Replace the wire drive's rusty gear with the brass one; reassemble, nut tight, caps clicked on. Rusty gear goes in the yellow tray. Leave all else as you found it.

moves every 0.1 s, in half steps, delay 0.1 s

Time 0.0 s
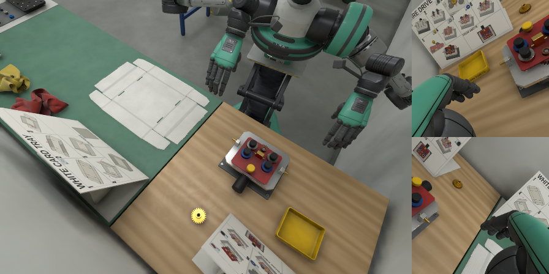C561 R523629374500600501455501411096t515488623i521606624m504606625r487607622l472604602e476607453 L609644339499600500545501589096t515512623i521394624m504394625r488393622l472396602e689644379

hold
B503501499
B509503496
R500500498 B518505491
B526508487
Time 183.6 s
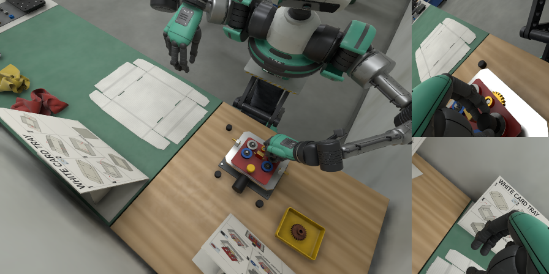C561 R493604365500600500447501415023t515528624i524566626m506566625r490540566l479539560e468601447 L566661324500600500563500422018t515471624i524437626m506438626r490458556l478458551e656616332

L502520502t503469488i498516494m499515493
L500518502i498517494m499516493
L502518502t503469487m499516492
L502520502t504469487l501500499
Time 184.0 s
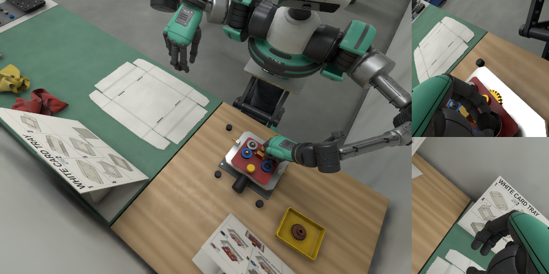C561 R493604365500600500447500415023t515528624i524566626m506566625r490540566l479539560e468601447 L566664324500600500563500422017t515470624i525438625m506439625r490457556l478458552e656617332

hold
hold
hold
L504510499
L504504499
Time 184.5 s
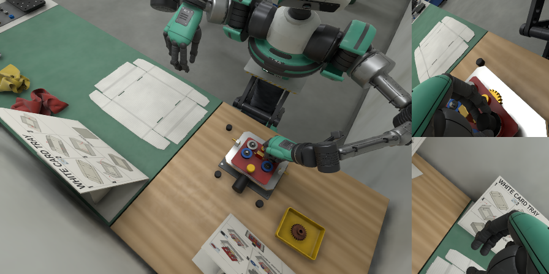C561 R493604365500600500447500415023t515528624i524566626m506566625r490540566l479539560e468601447 L565664324499600499563500423017t514471624i525439625m507439625r490457556l478458551e656618332

L504500499t506468487m498514494
L502496500
L502494502
hold
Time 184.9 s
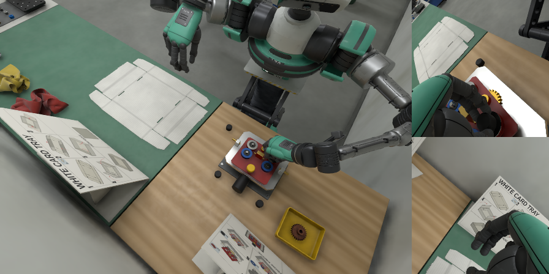C561 R493604365500600500447501415023t515528624i524566626m506566625r490540566l479539560e468601447 L566664324500600500563500422017t514470624i525439625m505439625r490457556l478458551e656618332

hold
L502498500t505475491i497512495m500511495
Lt502491498i499504499m500504499
Lt500501500i500499500m500499500
Lt500501500m500499500
Lt500502500i500499500m500499500
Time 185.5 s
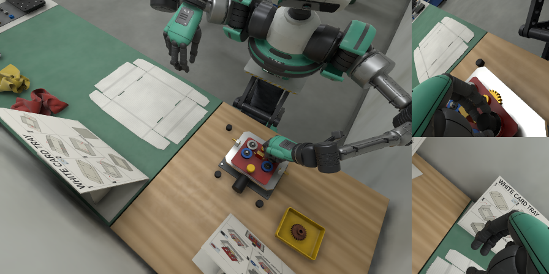C561 R493604365500600500447500415023t515528624i524566626m506566625r490540566l479539560e468601447 L566664324500600500563500422020t514472624i525437626m505437626r490457556l478458551e656618332

Lt500502500i500498500m500498500
L500500502t500505500i500494500m500494500r500501501l500501501
L500492502t501506500i499492500m501490499r500500503
L500474500m501493499r500502506l500502505
L495460485500496500500t501502500i499497500r500501503l500501504
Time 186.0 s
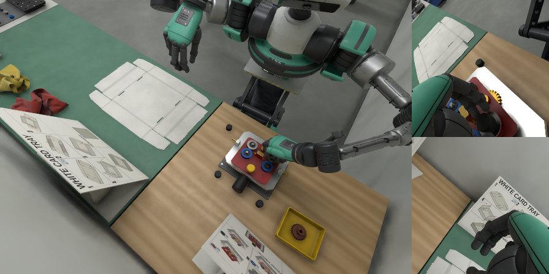C561 R493604365500600500447501415023t515528624i524566626m506566625r490540566l479539560e468601447 L566664324500600500563500422031t514477624i525431626m505431626r490458557l478459552e656618332

L487460456500490500500m501500500r500503504l501502504e476482493
L476472427500486500500r500502503l501502503e459484488
L470486406500482500500l501501503e448492487
L468498396500480500500r500500502e438496487
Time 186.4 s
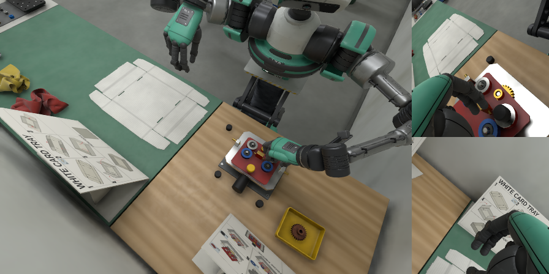C561 R493604365500600500447500415023t515528624i524566626m506566625r490540566l479539560e468601447 L564656316500600500567500426036t515479624i524428626m506428625r490460563l479461557e652615331

L467506394498478498500
L469520404498478498500r500499502l500499501
L475550421498482500500
L484578444498488500500
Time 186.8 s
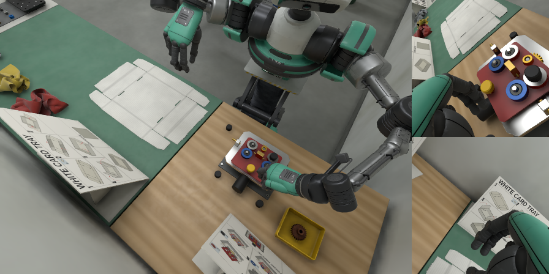C561 R493604365500600500447500415023t515528624i524566626m506566625r490540566l479539560e468601447 L557657296501600501577500437036t515479624i524428626m506428625r490460565l479461559e638615328

L492596471e477536499
L498592490e492532500
L500570500
L500544502
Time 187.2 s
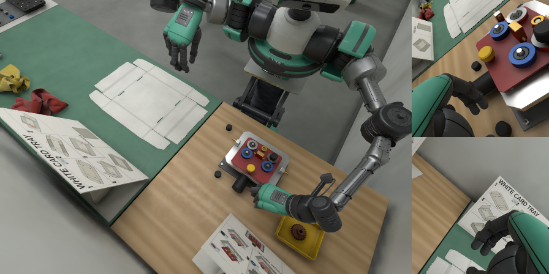C561 R493604365500600500447500415023t515528624i524566626m506566625r490540566l479539560e468601447 L554674288501600501581500441036t515479624i524428626m506428625r490460566l479461559e632622327

L500520500
L500506500
hold
hold
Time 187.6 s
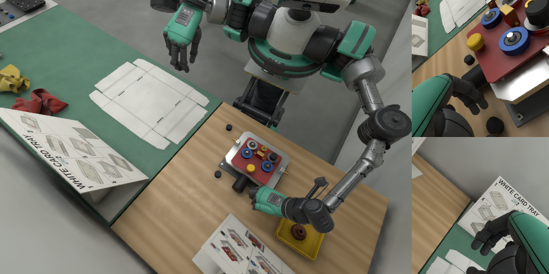C561 R493604365500600500447500415023t515528624i524566626m506566625r490540566l479539560e468601447 L554680288500600500581500441036t515479624i524428626m506428625r490460566l479461559e632624328

L500516500
L500532500t500497500i500504500m500502500
L500538500t500495500i500506500m500505500
L500530500t500495500i500506500
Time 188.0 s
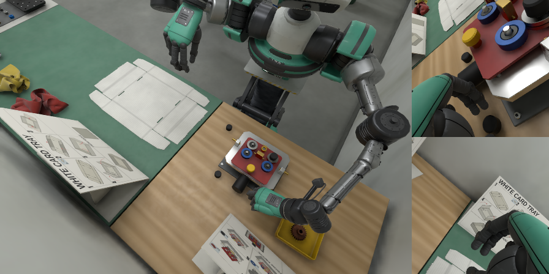C561 R493604365500600500447500415023t515528624i524566626m506566625r490540566l479539560e468601447 L554684288500600500581500441033t515477624i524430626m506429625r490460566l479461559e631626328

L500518500t500495500i500506500m500505500
Lt500496500i500506500m500505500
Lt500496500i500506500m500505500
Lt500501500i500501499m500505500
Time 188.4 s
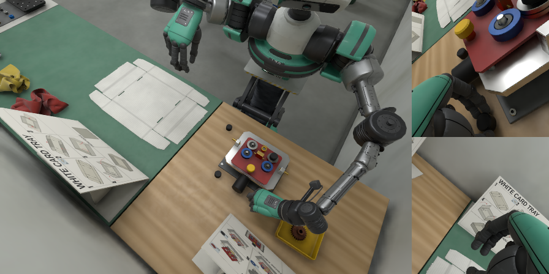C561 R493604365500600500447500415023t515528624i524566626m506566625r490540566l479539560e468601447 L554687288500600500581500441022t515473625i524436626m506436625r490460566l479461559e631628328

Lm500505500
Lt501493498i499505498m500501499
Lt501486497i499508499m500502498r500500497l500500498
Lt501488498i499506500m500501499
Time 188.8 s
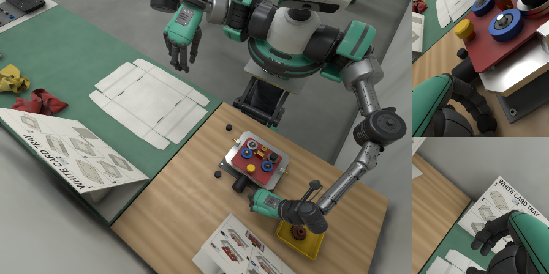C561 R493604365500600500447501415023t515528624i524566626m506566625r490540566l479539560e468601447 L554687288500600500581500441020t515473624i524438625m506438625r490460566l479461559e631628328

Lt501489498i499507499m500503499r500500497l501500497
L500488502t501489497i498508497m500504498r500500497
L500468500l501499498
L498438500r500500497l500500498e506468499
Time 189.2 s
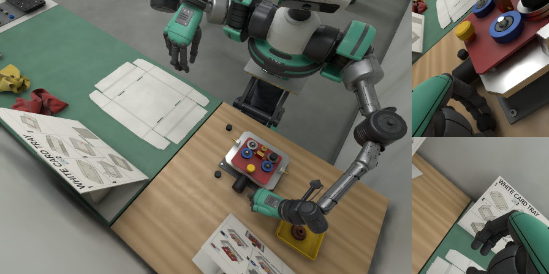C561 R493604365500600500447501415023t515528624i524566626m506566625r490540566l479539560e468601447 L554686288500600500581500441019t514472624i524438626m507438625r491460562l479461556e631628328

L500410500t502488497r500500497l500500498e506456499
L502392508l500500498e512452499
L504388520r499499497l500499498e523452503
L508406545500492500500l500499498e552462505
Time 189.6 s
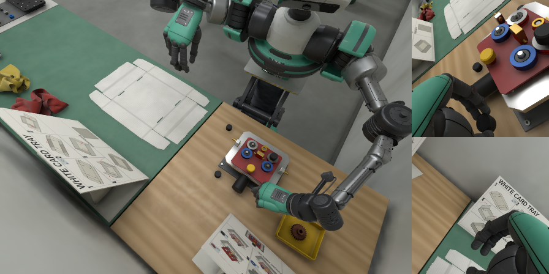C561 R493604365500600500447501415023t515528624i524566626m506566625r490540566l479539560e468601447 L554668289500600500581500441019t514472624i524438626m507438625r491460559l479460553e633620327

L516438576500478500500t502487497i499508498e590472511
L522470602502470500500t503485496i499509497m499505498r500499499l500499499e606484518
L524488612502470502500l500499499e603494525
L518506594502478502500i498510497r500499499e576500523
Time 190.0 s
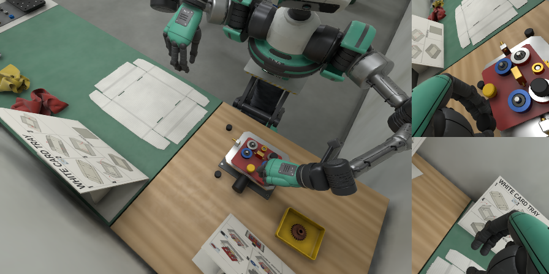C561 R493604365500600500447501415023t515528624i524566626m506566625r490540566l479539560e468601447 L558657305501600499588499453018t515472624i524438626m506438625r490459557l478459552e648614330

L510526557502486500500m500505499r500499499
L503530524502494500500
hold
hold
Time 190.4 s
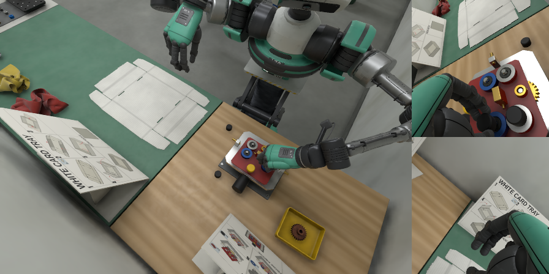C561 R493604365500600500447501415023t515528624i524566626m506566625r490540566l479539560e468601447 L560661315501600499592499461018t515472624i524438626m506438625r490458556l478458551e658614333

L502500500
hold
hold
hold
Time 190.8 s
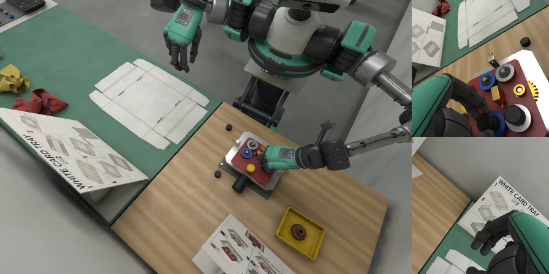C561 R493604365500600500447500415023t515528624i524566626m506566625r490540566l479539560e468601447 L560661315500600500592500461018t515472624i524438626m506438625r490458556l478458551e659615333

L498500500
hold
hold
L500500500
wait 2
L498508502t503477493i497514495m500508497
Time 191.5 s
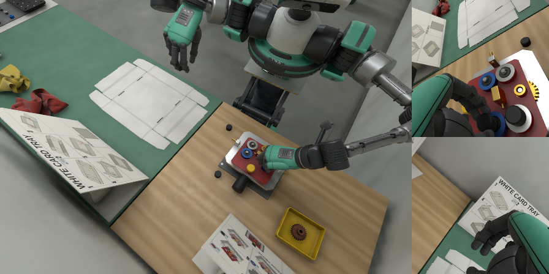C561 R493604365500600500447500415023t515528624i524566626m506566625r490540566l479539560e468601447 L560661315500600500592500461018t515472624i524438626m506438625r490458556l478458551e659615333

L499516506t504470488i497518493m500512494
L499520506t504469488
L500518502i497520492m499513494
L500518500t503476492i497516495m499509497r500499500
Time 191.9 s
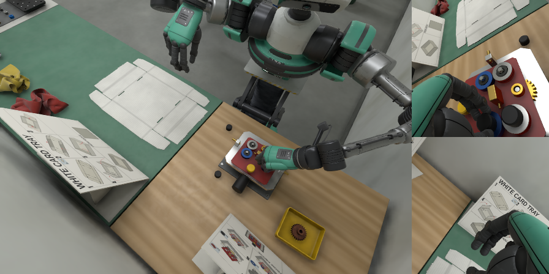C561 R493604365500600500447501415023t515528624i524566626m506566625r490540566l479539560e468601447 L559664316500600500592500461017t514471624i525439626m507439625r490458556l478458551e659616333

L500522502t504475491i496516494m499509496
Lt505471489i495516494m500510496
L502520500t506467487i496517493m500511495
Lt505467487i497516494m500512494
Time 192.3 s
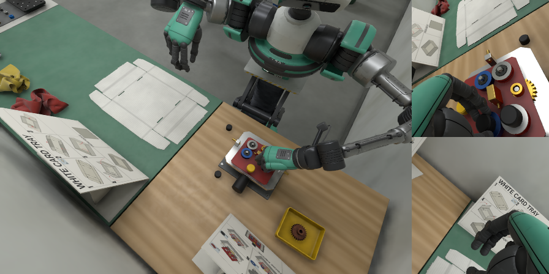C561 R493604365500600500447500415023t515528624i524566626m506566625r490540566l479539560e468601447 L559664316500600499592500461017t513472624i524440625m506440624r490457556l478458551e659616333

hold
hold
L502512500
L502506500
